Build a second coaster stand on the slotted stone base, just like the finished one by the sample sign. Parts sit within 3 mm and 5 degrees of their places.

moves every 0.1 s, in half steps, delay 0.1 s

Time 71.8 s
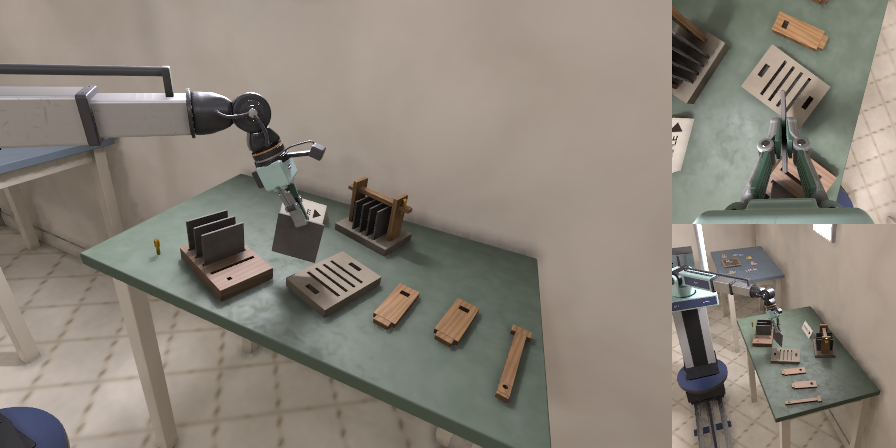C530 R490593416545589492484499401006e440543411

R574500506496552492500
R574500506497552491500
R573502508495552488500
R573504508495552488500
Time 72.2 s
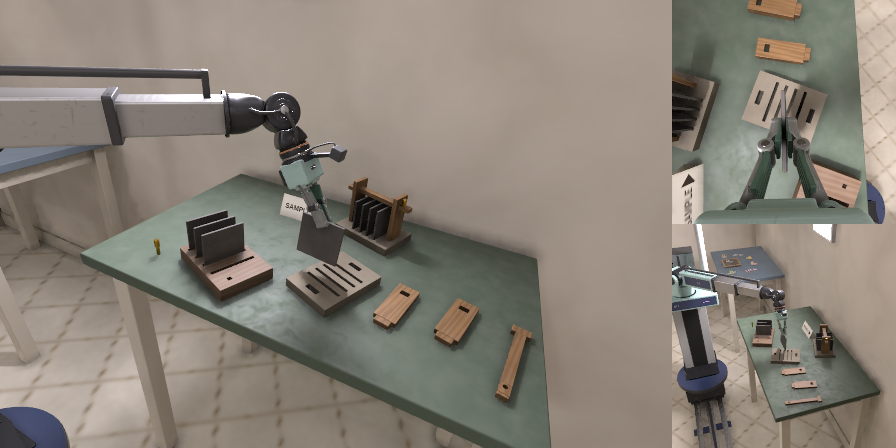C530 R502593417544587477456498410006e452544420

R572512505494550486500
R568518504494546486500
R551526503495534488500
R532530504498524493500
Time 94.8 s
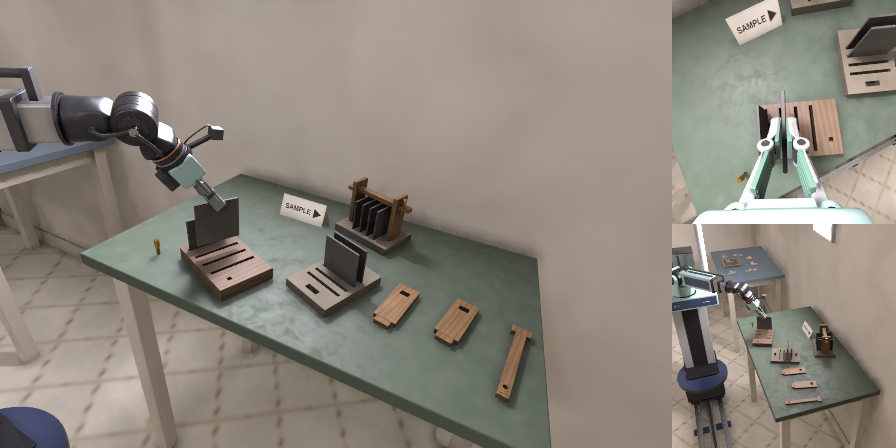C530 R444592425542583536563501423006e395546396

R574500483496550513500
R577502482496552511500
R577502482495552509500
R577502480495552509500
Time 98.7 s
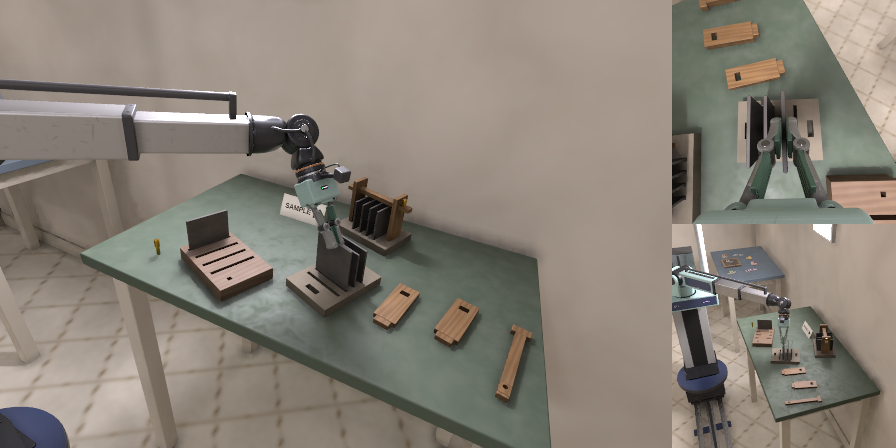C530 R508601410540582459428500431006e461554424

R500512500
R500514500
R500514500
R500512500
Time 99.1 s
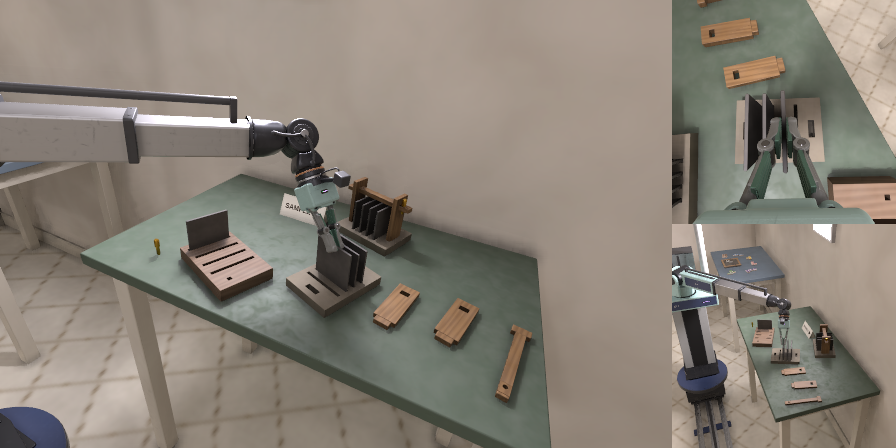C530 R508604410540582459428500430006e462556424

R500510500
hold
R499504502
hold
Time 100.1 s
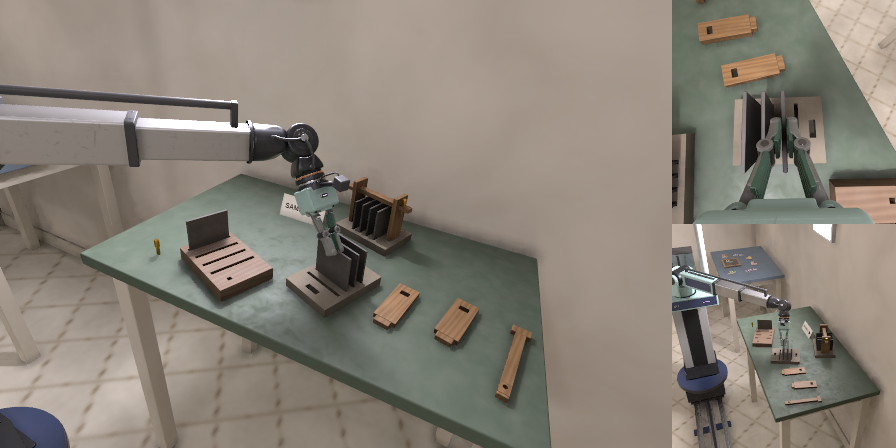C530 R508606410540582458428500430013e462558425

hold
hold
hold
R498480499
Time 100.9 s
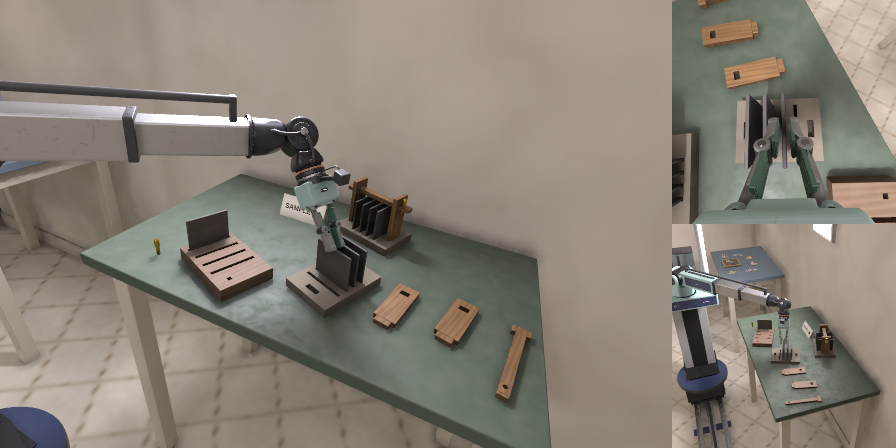C530 R507601410540582459428500430012e461554424

R461458511502478507510
R438480517505466512500
R425490521505458512500
R416490522507452513500
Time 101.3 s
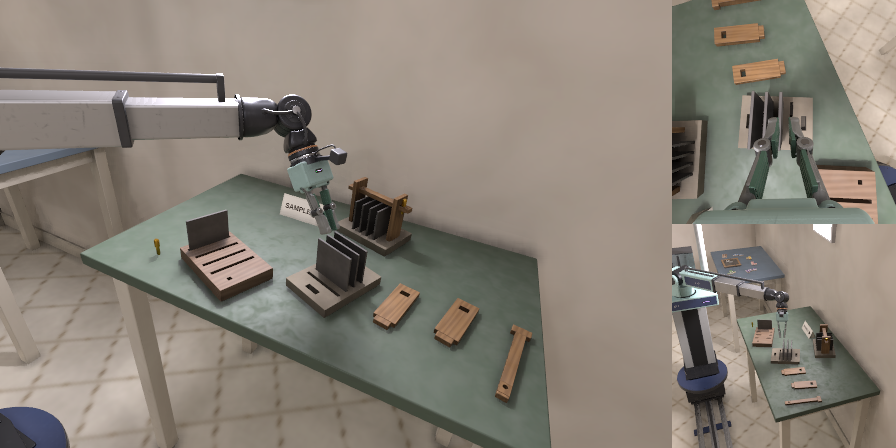C530 R503593411541583463435498424015e456545423

R413490523507448513500
R413492523505448510500
R413492525505446510500
R411492525504448508500
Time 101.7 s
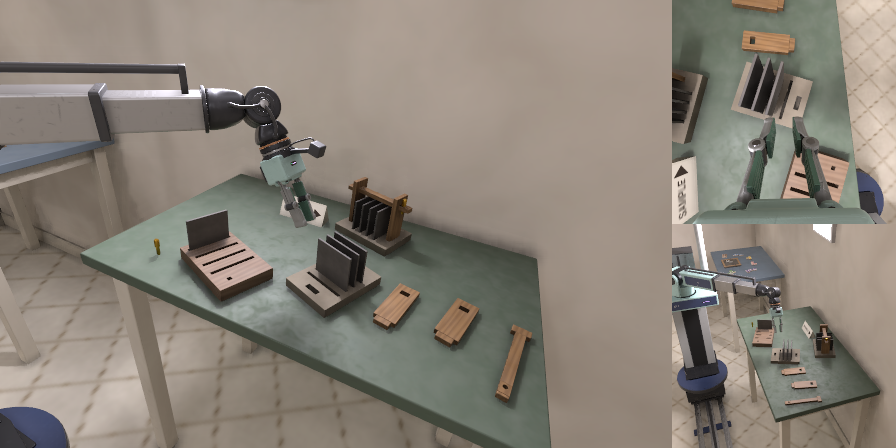C530 R489591415543587477458497409022e441542418

R411490525505446506500
R411490523505448504500
R413492523506446502500
R413492523506446500500
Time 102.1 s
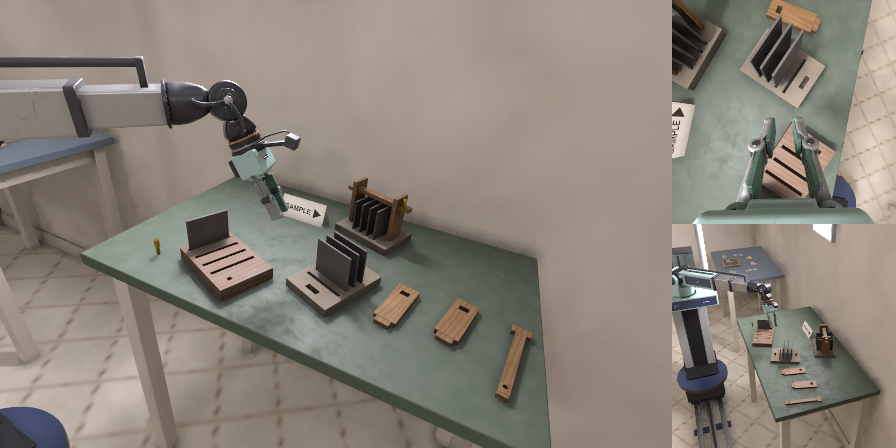C530 R475590418545589492486498401022e427540414

R411492525504446499500
R411490525505448497500
R411490525504448495500
R413490525504448493500
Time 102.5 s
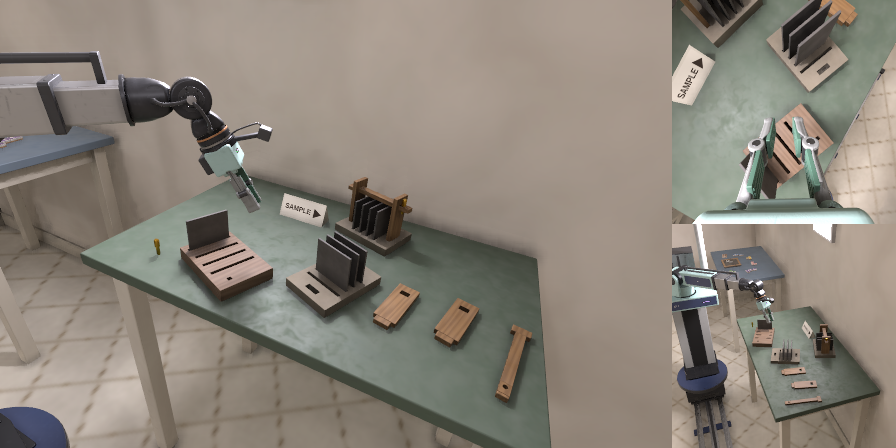C530 R461588422545589508515501401022e412539408

R413492523504448493500
R411494523505448491500
R413498523505448489500
R417508525506450487500
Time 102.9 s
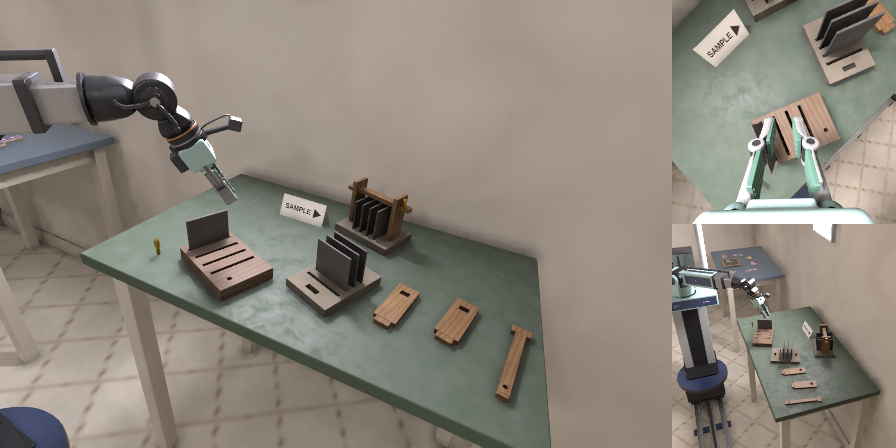C530 R447587426544587522542502409022e399539404

R425520525506454487500
R444532520504464489500
R464538516502476492500
R482532509
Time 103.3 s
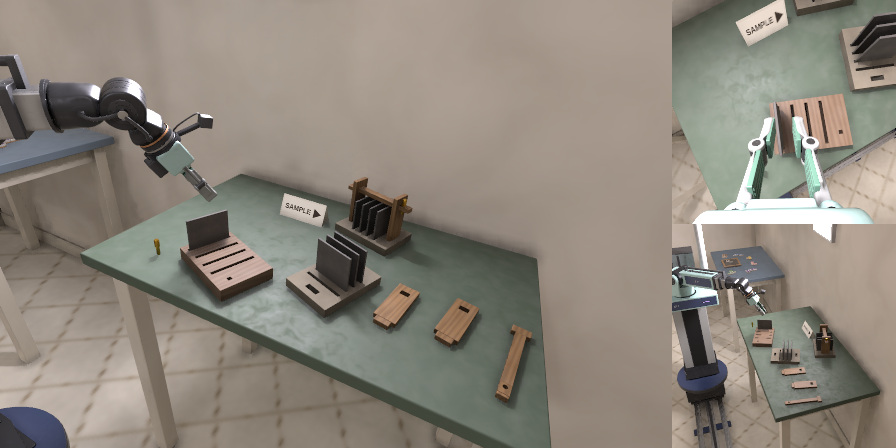C530 R435589430543583536564500423022e388543399

R494524506
hold
hold
hold
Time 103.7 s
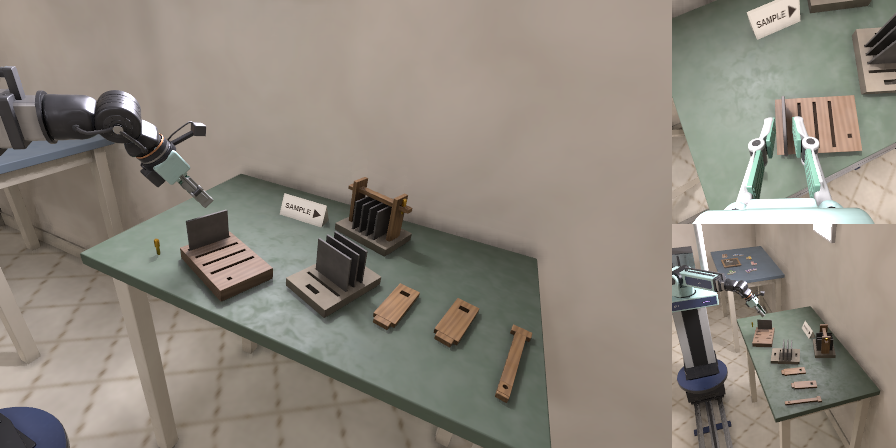C530 R433593431542582538568500427022e386547399

hold
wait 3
R503516499500498500500
R503530499500496500500
R504538501
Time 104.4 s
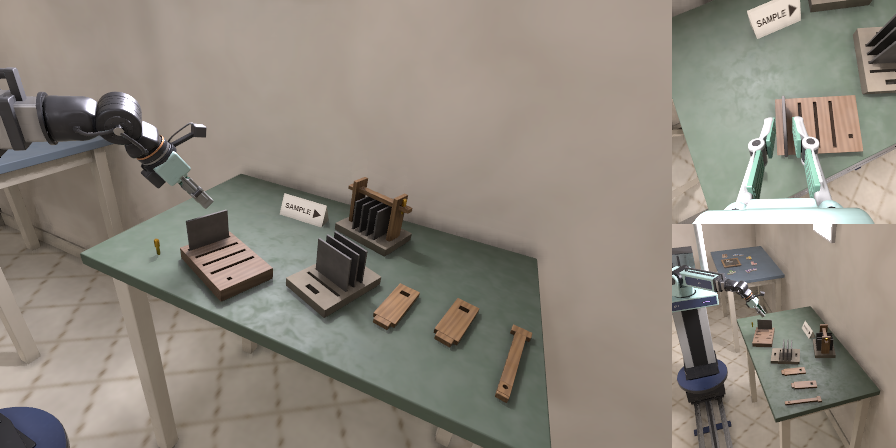C530 R433595431542582539568500427022e386547399

R503538503
R505540504
R505544504
R505538504
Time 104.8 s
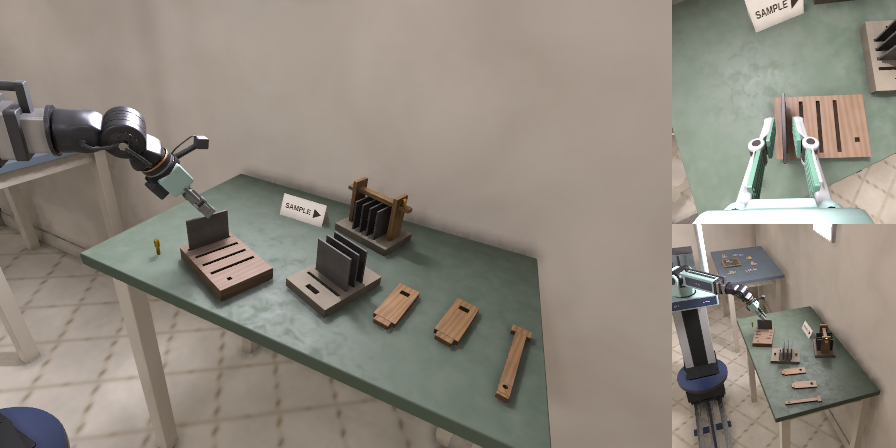C530 R434601431541582539569500428022e387552399

R503528503
hold
hold
hold
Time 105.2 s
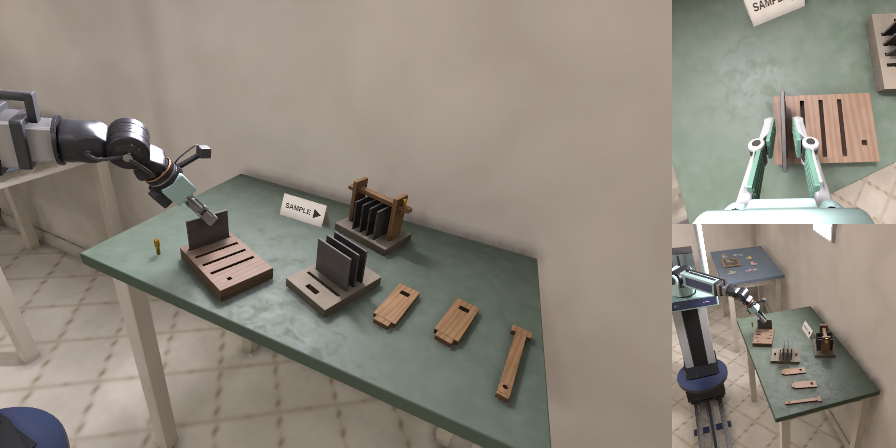C530 R434605432541582539569500428022e388556400

R500500500499500502478
hold
R500500500
hold
hold
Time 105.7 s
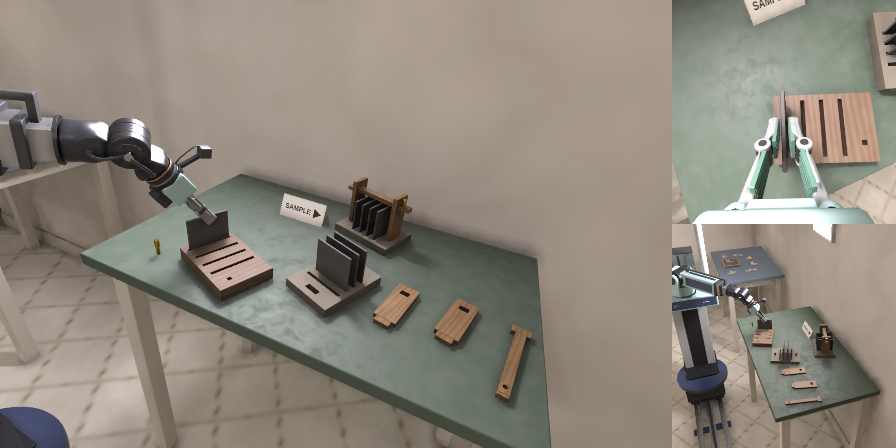C530 R434605432541582539569500428011e388556400

hold
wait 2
R500480500
R500460500
R501430498
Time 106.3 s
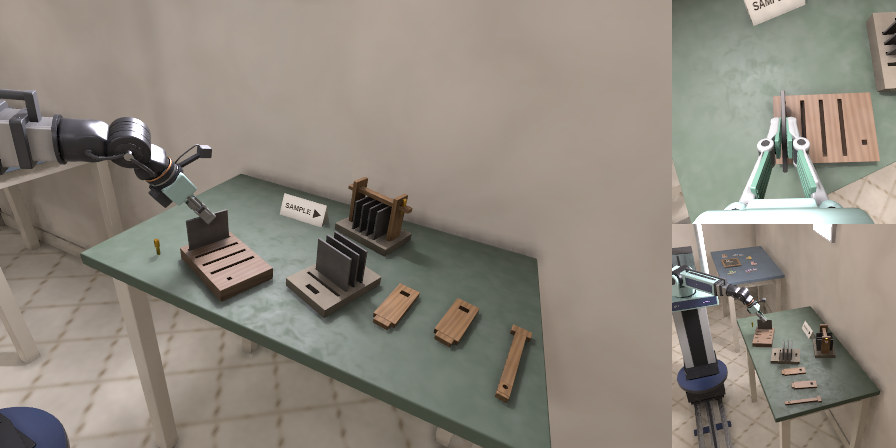C530 R434605432541583539569500428006e388556400

R505416497502502501500
R519430491501512504500
R538458487498524506500
R556484480497536510500
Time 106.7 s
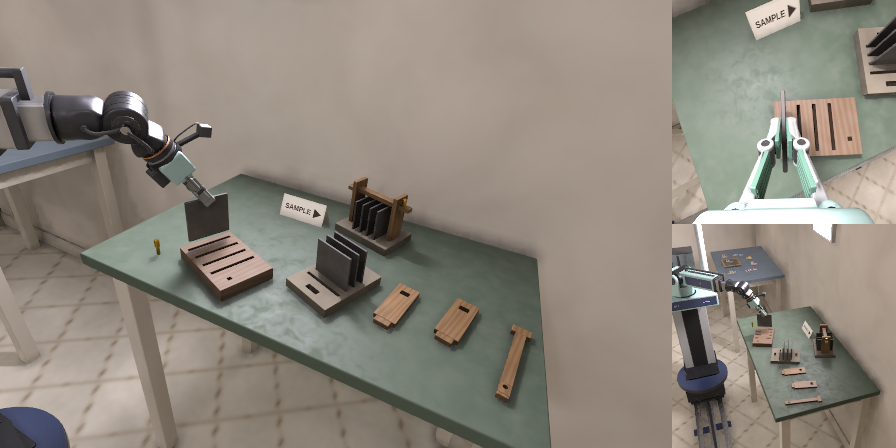C530 R436593431541583538567501426006e389547400

R570496476496544511500
R576500471496548513500
R578502470496552513500
R581502468495552511500
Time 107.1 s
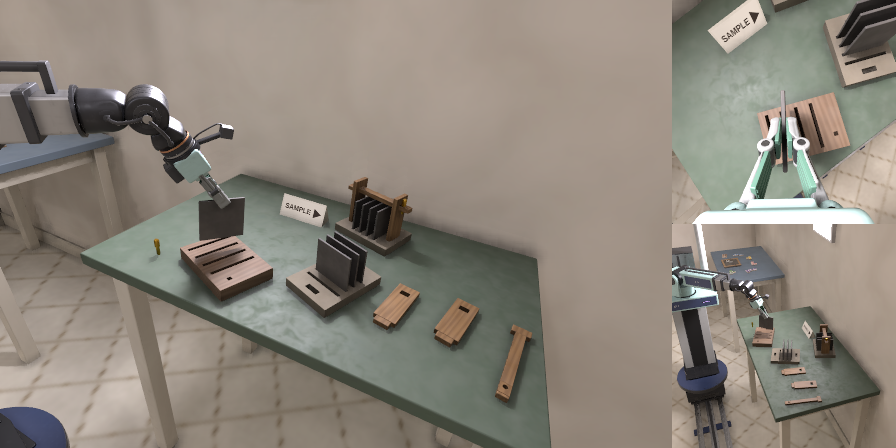C530 R446592427543586527548503412006e397544402

R581502468495554509500
R581500468494554505500
R580500470494554505500
R580500470495554503500
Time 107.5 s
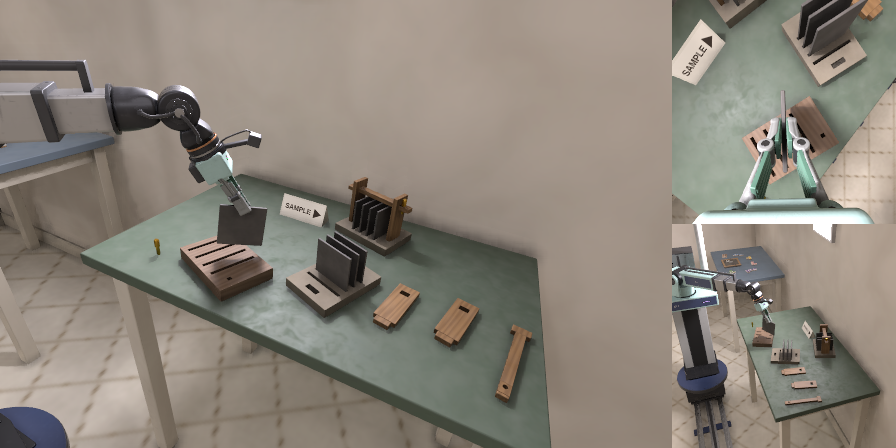C530 R459593422544589511520502402006e409543406

R580500470496554501500
R581502468496554499500
R579502468496552499500
R579502468497552497500
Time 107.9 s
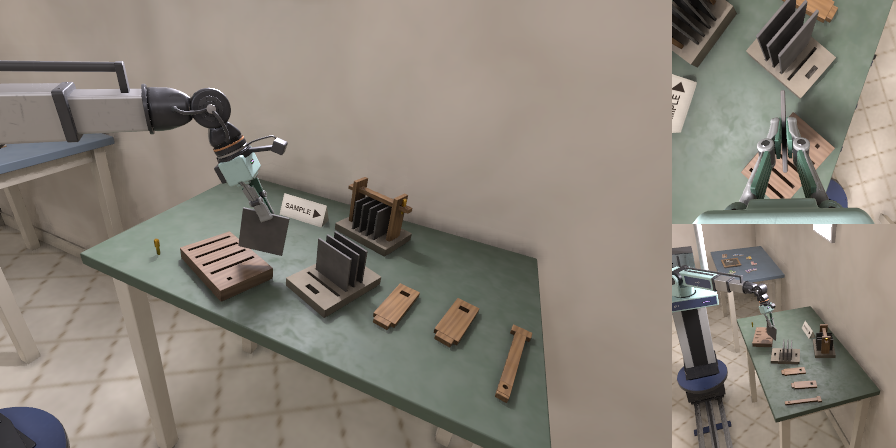C530 R470593418544590498495500400006e422543410

R578500470495552494500
R578500470496554492500
R580500470495554490500
R580502470495552490500
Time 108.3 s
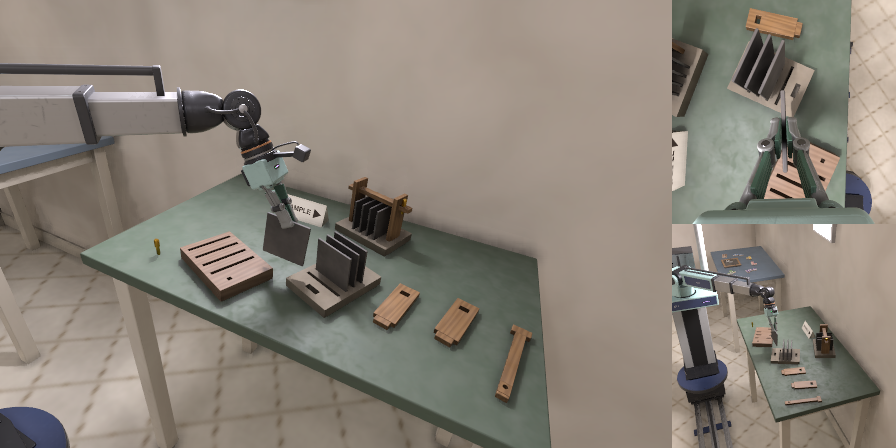C530 R483593414544588483467499406006e435543414

R580504470495552488500
R576512471496550486500
R571520474496546486500
R555528479495534488500
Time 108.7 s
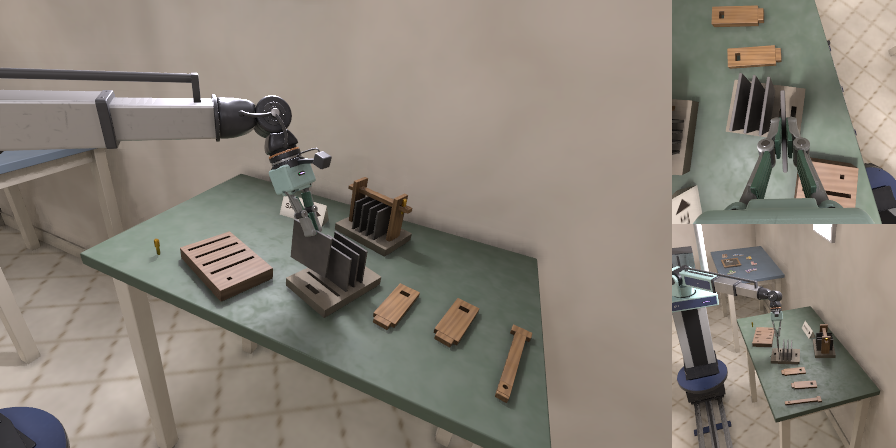C530 R497594408542585467438500421006e448546418

R538530487496524492500
R519524493
R507516498
hold
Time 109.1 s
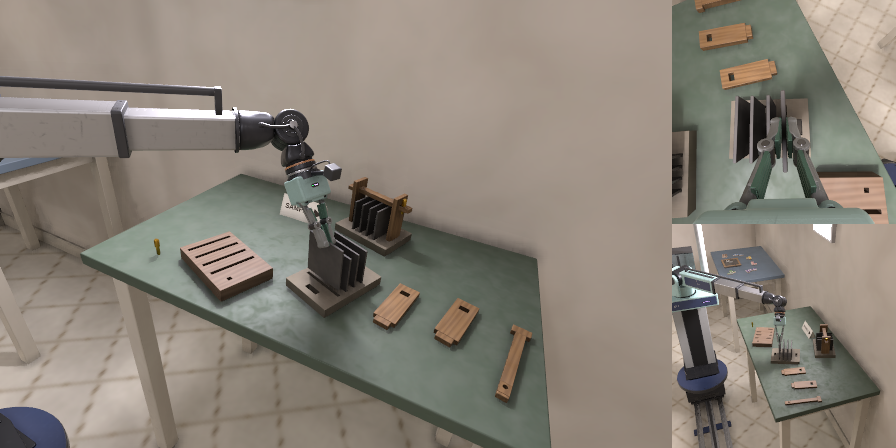C530 R503599406540582460428501430006e456551420

hold
hold
R500500500
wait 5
R500500500
R500502500
R501506498
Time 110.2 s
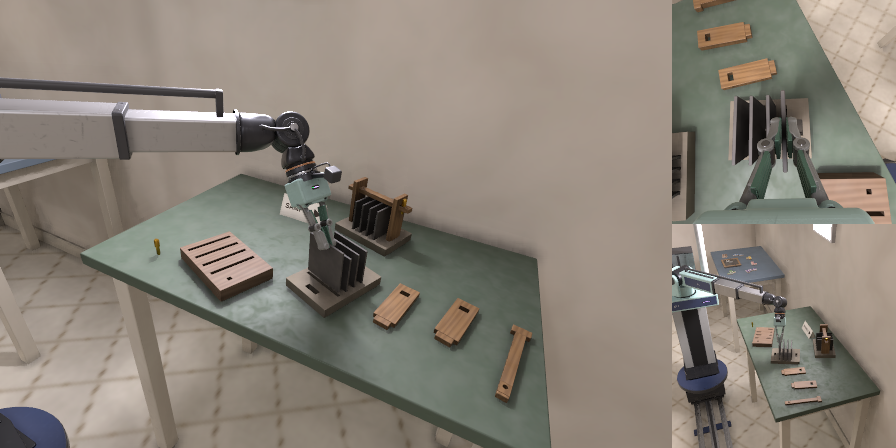C530 R503600406540582460428501430006e457552420

R501508498
R501508498
R500510500
R500510500
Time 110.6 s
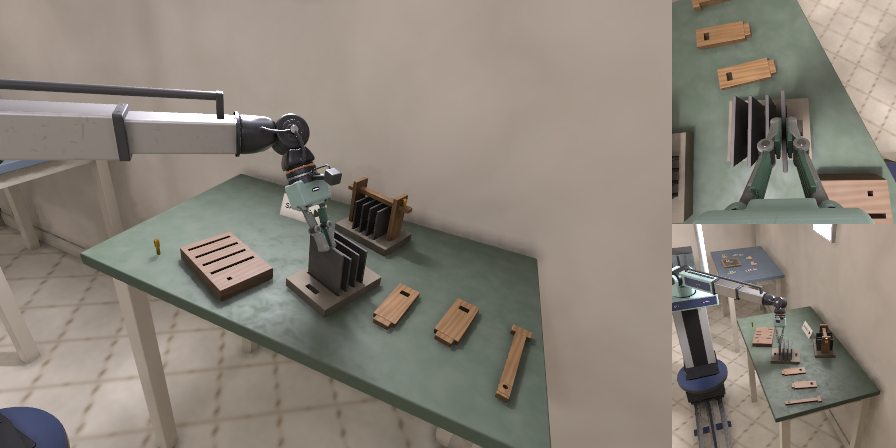C530 R503601406540582460428501430006e457553420

R500512500
R500514500
R500514500
R500514500
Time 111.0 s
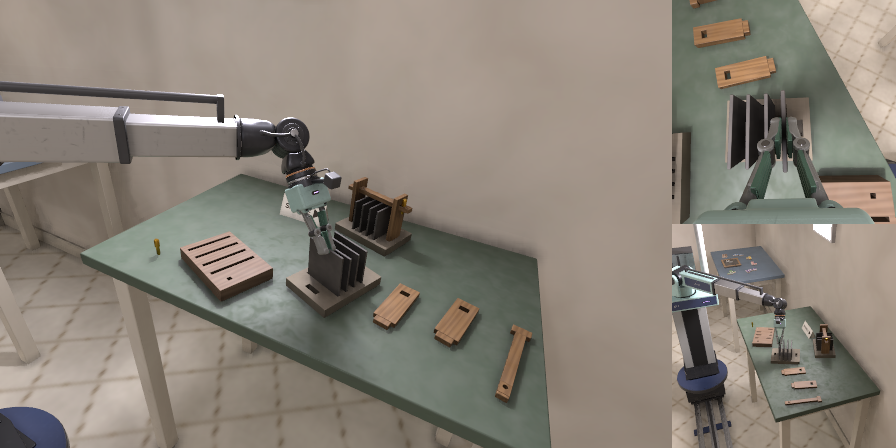C530 R503603406540582460428501430006e457555420

R500512500
R500510500
R500508500
hold
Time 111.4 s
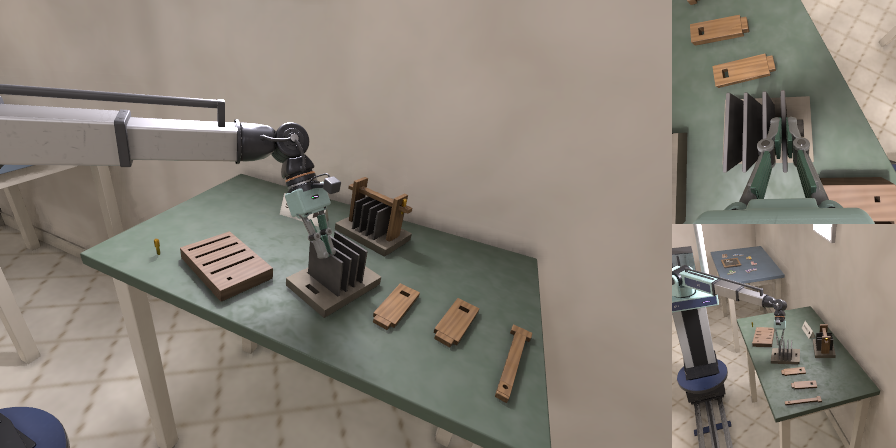C530 R503605406540582460428501430006e457557420

hold
hold
R500502500497500501510
R500502500497500501506
hold
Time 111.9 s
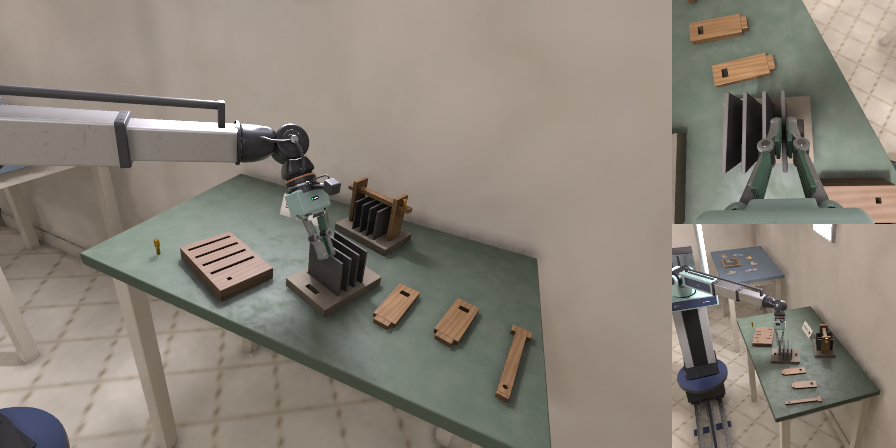C530 R503605406540582460428501430007e457557420

R500500500500500500500
hold
hold
hold
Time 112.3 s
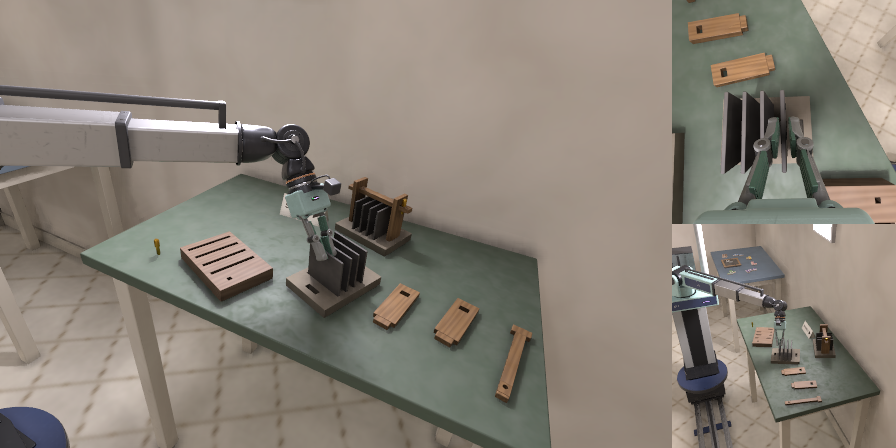C530 R503606406540582459428500430012e457557420

hold
R500490500
R500478500
R498452499
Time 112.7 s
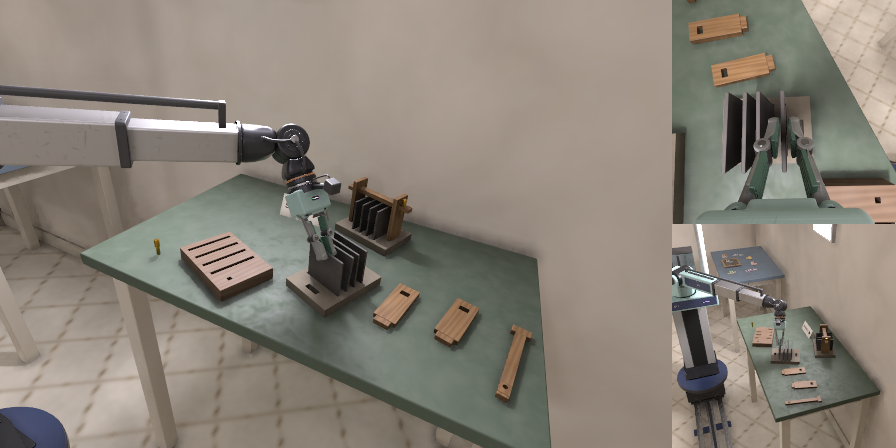C530 R503605406540582460428500430012e457557420

R498432499
R500430500
R500446500
R500468500
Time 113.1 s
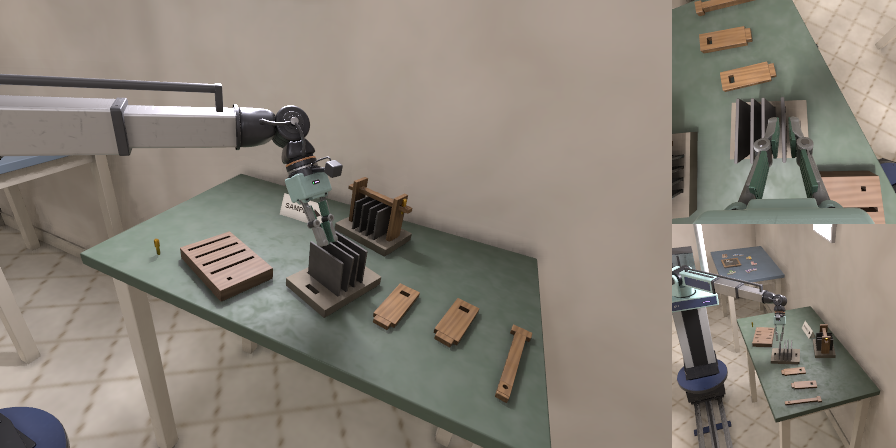C530 R503596406540582460428501430012e457550420

hold
R500494500
hold
hold
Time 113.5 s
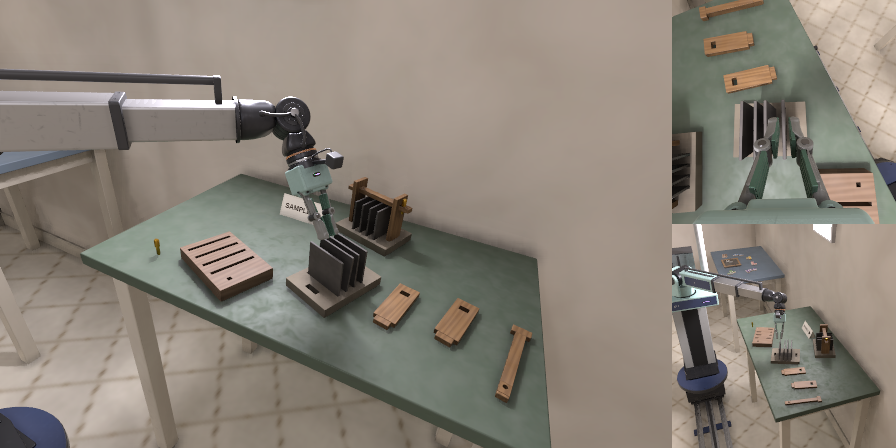C530 R503593406540582460428501430012e457546420

hold
B501500500
B508500500
B520500500
B535500500
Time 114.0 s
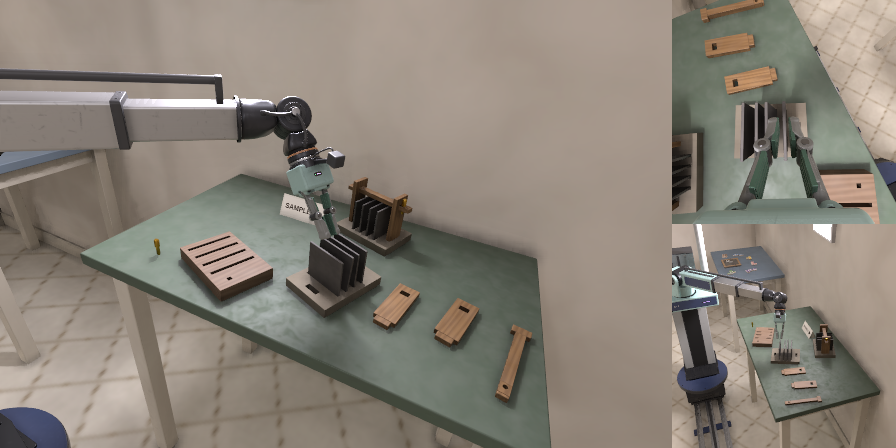C530 R505592405540582459428501430012e458546420

B548500500
B557500500
B562500500
B562500501
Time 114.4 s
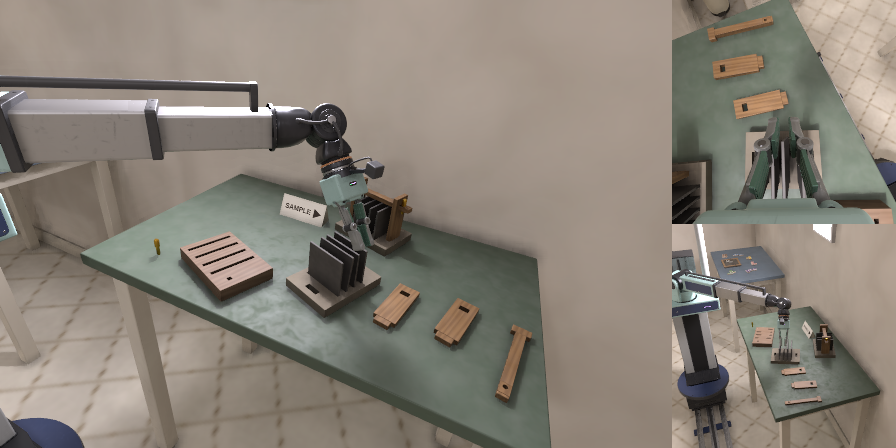C530 R520593398540582459428501430012e474546412

B558501501
B550501500
B539500500
B526499500
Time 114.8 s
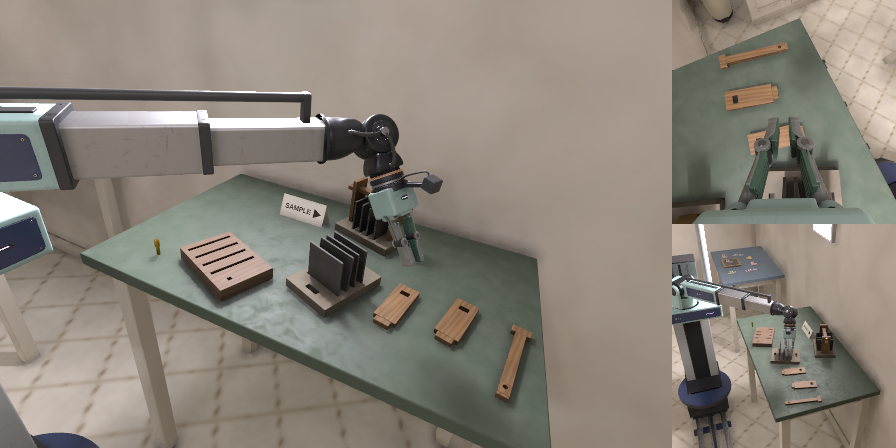C530 R545593388540582460428500430012e497546403

hold
hold
hold
hold
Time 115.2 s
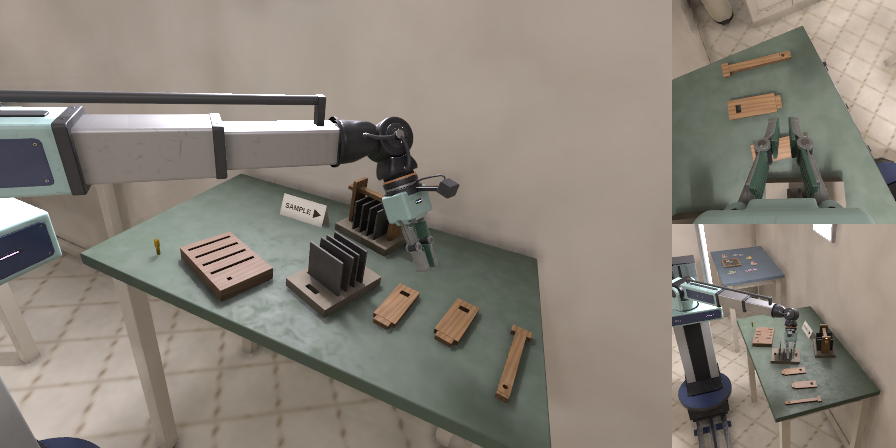C530 R548593386540582460428500430012e503546400

hold
hold
hold
R501502503502502501540
R501504504502508501540
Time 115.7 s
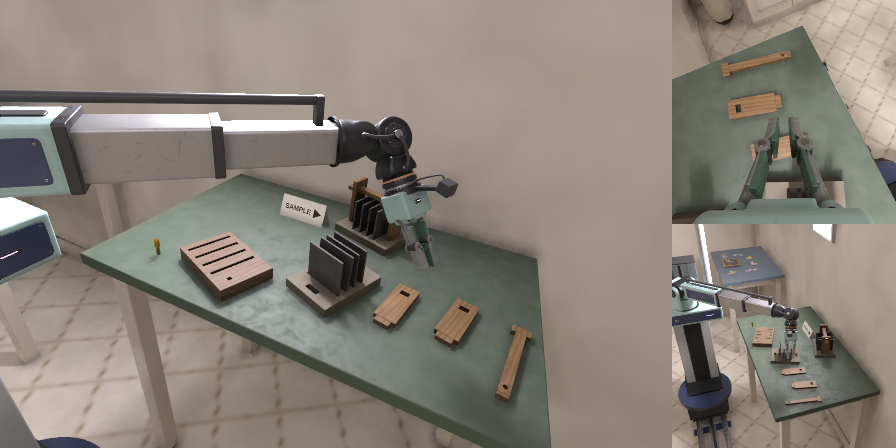C530 R549593386540582460428500430012e502546400

R503506511506518502540
R504512520510528503540
R506514527511538504535
R508518530513544504500
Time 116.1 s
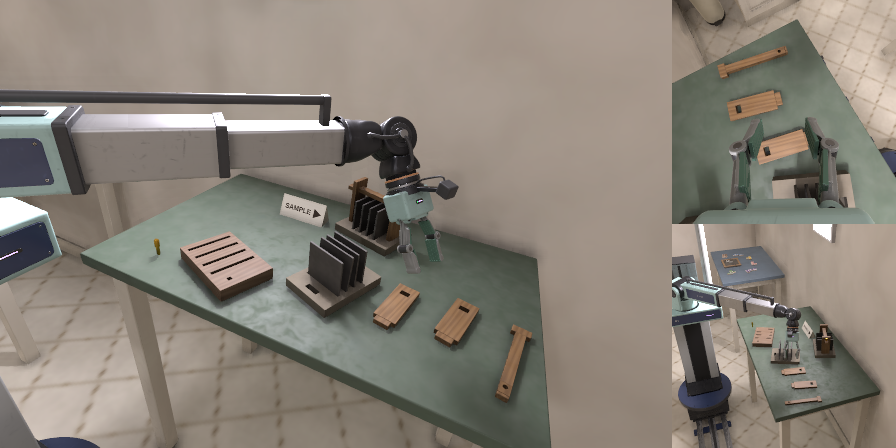C530 R549594388535584459422502438058e505546402

R507518531513548504500
R507520531511550504500
R507518531509550505500
R509520532509550505500
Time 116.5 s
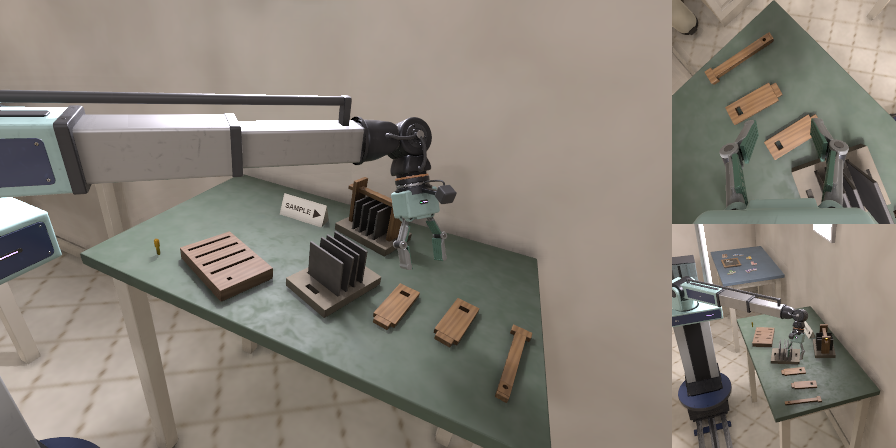C530 R550596392524587457410504457067e513547407

R509518532507550504500
R509518532505550504500
R506518533505550504500
R506518533503550503500
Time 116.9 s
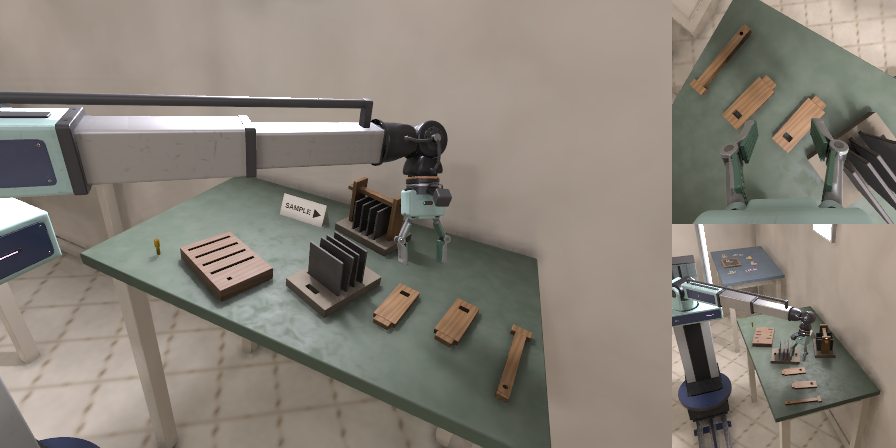C530 R551600398509590456401503487067e522548413

R506518533501550504500
R506518533501550504500
R508518534499550504500
R506518533497550503500
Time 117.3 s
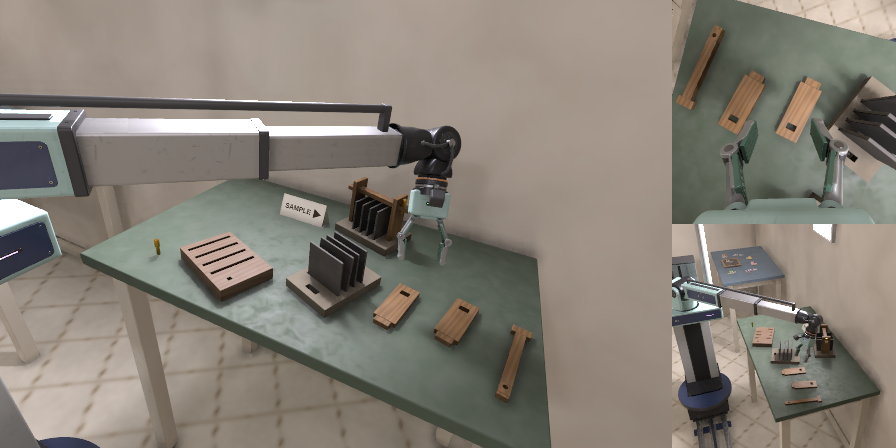C530 R552603403495590457401501514067e531551418

R507522531494550505500
R505526531494550505500
R504538526492548504500
R502546521493542502500
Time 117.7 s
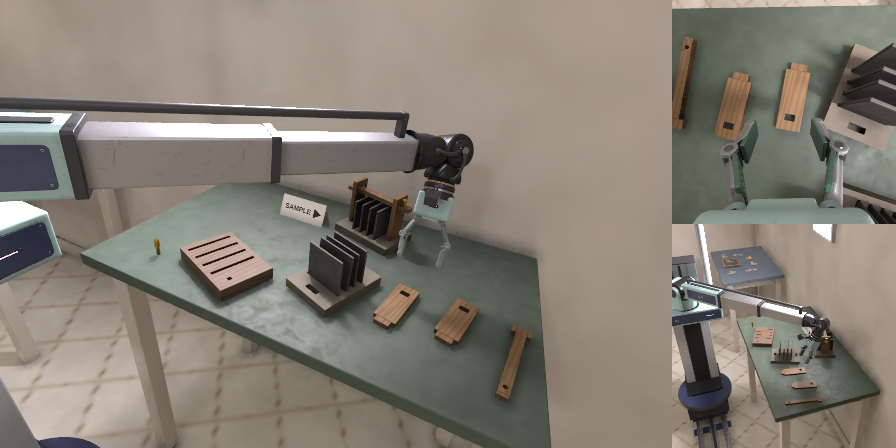C530 R553606408481589458409500540067e540554422

R498550512495532503500
R497546503497520503500
R496536499
R497524497499504502500
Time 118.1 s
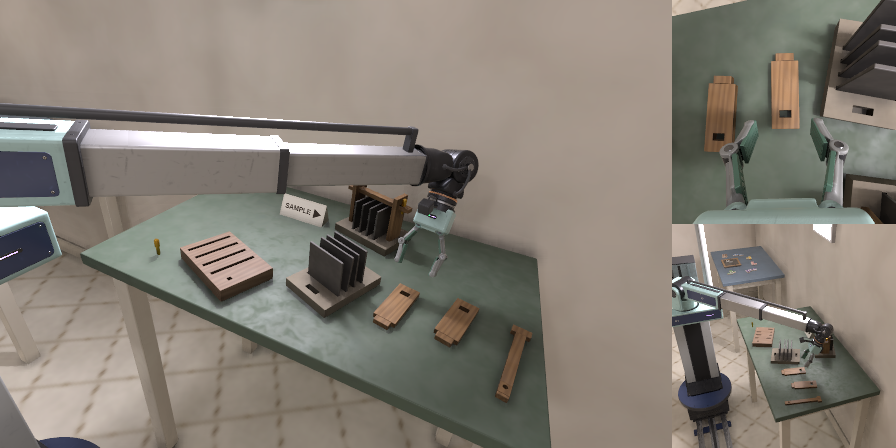C530 R553613410473587459417500555067e545561424

hold
hold
hold
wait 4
R496482501501498498460
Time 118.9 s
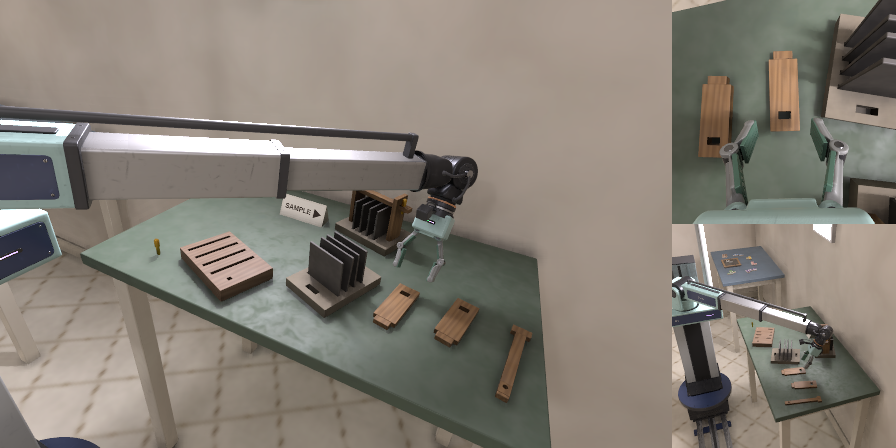C530 R553616409472587459417500556067e546564423

R491462501501492498460
R476434503504482499460
R463420505507472498460
R450430507509462499465
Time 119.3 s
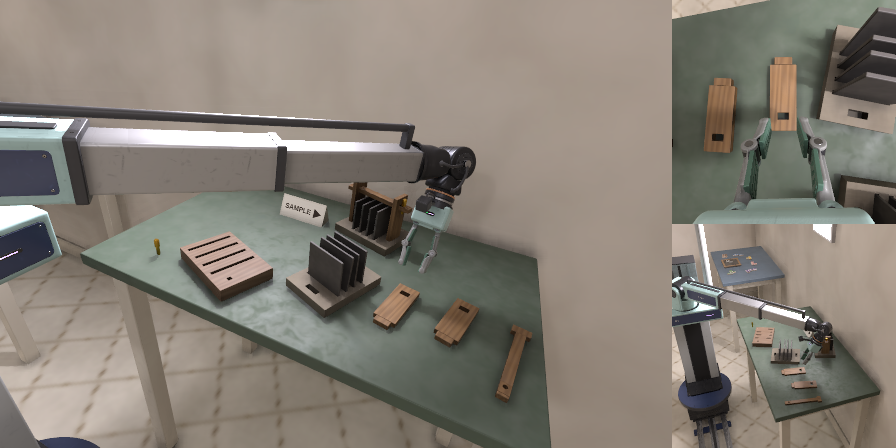C530 R551609410474587459415500552022e544560424

R443452508509456499500
R439474508509452499500
R439484506507450498500
R439488508507450498500
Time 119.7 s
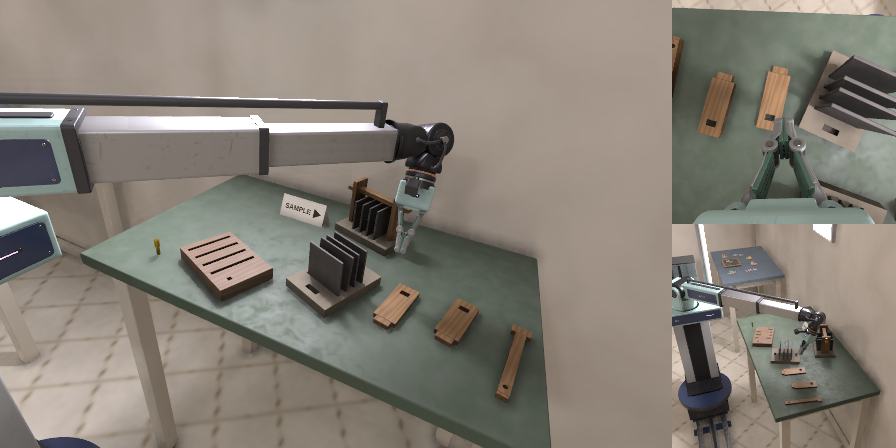C530 R543602411484589458406498534000e530551424

R438490510505450497500
R439490508503450497500
R439490508503450497500
R438488510501450496500
